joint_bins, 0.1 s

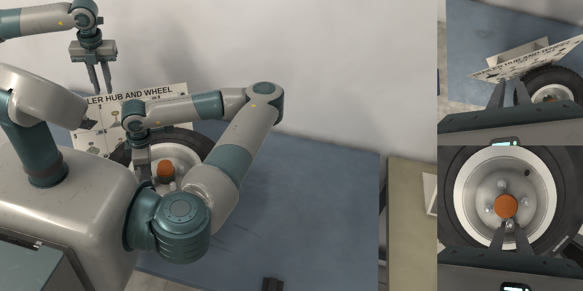R joints 88 14 -96 130 -96 87 2, 378 7 158, 0 0 -100, -91 -42 0, 25. L joints 105 44 -91 110 -77 95 -94, 560 221 323, 0 0 -100, 34 -94 0, 27. Torso joints 746. Base. Camera -279 -412 1086, 67 20 -72, 29 -96 1

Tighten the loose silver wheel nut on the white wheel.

130 128 126 129 128 126 87 50 128 128 128 128 128 128 128 53 128 128 128 128
